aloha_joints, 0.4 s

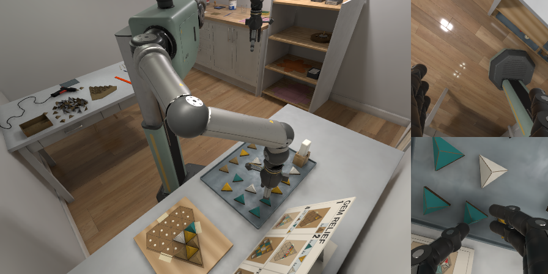R joints 83 54 -110 87 -62 0 40, 526 -367 916, 1 6 -100, 12 99 6, 26, tips 0 -22 145, 23 21 147, 0 21 147, -23 102 129. L joints 0 123 1 129 -69 26 -136, 367 423 1194, 0 0 -100, 0 -100 0, 126, tips 0 76 145, 23 -74 147, 0 -74 147, -23 -74 147. Torso joints 871. Base. Camera 465 -870 1653, -24 69 -68, 96 26 -7
[0.002, 2.140, 0.023, 2.244, -1.206, 0.449, -2.377, 1.00, 0.000, 0.076, 0.145, 0.023, -0.074, 0.147, 0.000, -0.074, 0.147, -0.023, -0.074, 0.147, 1.457, 0.946, -1.920, 1.520, -1.089, -0.004, 0.695, 0.20, 0.000, -0.022, 0.145, 0.023, 0.021, 0.147, 0.000, 0.021, 0.147, -0.023, 0.102, 0.129, 0.871, 0.000, 0.000, 0.000]

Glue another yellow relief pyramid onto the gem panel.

[0.012, 2.141, 0.022, 2.248, -1.210, 0.455, -2.376, 1.00, 0.000, 0.076, 0.145, 0.023, -0.074, 0.147, 0.000, -0.074, 0.147, -0.023, -0.074, 0.147, 1.463, 0.718, -1.945, 1.332, -1.106, 0.027, 0.744, 0.20, 0.000, -0.022, 0.145, 0.023, 0.021, 0.147, 0.000, 0.021, 0.147, -0.023, 0.102, 0.129, 0.869, 0.000, 0.000, 0.000]
